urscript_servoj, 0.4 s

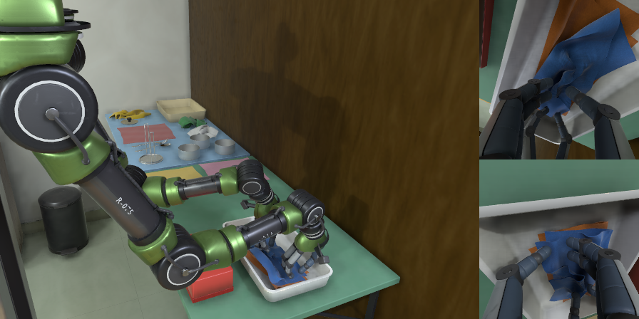R joints -9 22 75 4 -68 -168, 620 -103 828, -21 17 -96, -98 -1 21, 23, tips 0 -21 145, 12 19 147, -12 19 146. L joints -26 17 87 -23 -77 -122, 582 -1 857, -1 -20 -98, 87 47 -10, 19, tips 0 19 146, 12 -18 147, -12 -18 147. Torso joints 643. Base. Camera 125 -785 1523, 38 83 -40, 91 -40 3
servoj([-0.1511, 0.3848, 1.3170, 0.0714, -1.1913, -2.9294]) # right
rq_move(209) # right
set_thumb([0.000, -0.021, 0.145]) # right
set_index([0.012, 0.019, 0.147]) # right
set_middle([-0.012, 0.019, 0.146]) # right
servoj([-0.4459, 0.2958, 1.5210, -0.3955, -1.3405, -2.1299]) # left
rq_move(216) # left
set_thumb([0.000, 0.019, 0.146]) # left
set_index([0.012, -0.018, 0.147]) # left
set_middle([-0.012, -0.018, 0.147]) # left
set_torso([0.643])
set_base([0.000, 0.000, 0.0000])

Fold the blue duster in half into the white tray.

servoj([-0.1511, 0.3856, 1.3139, 0.0715, -1.1905, -2.9294]) # right
rq_move(206) # right
set_thumb([0.000, -0.022, 0.146]) # right
servoj([-0.4025, 0.3340, 1.5480, -0.2798, -1.3554, -2.3998]) # left
set_thumb([0.000, 0.019, 0.145]) # left
set_index([0.012, -0.017, 0.147]) # left
set_middle([-0.012, -0.018, 0.146]) # left
set_base([0.000, 0.000, -0.0003])
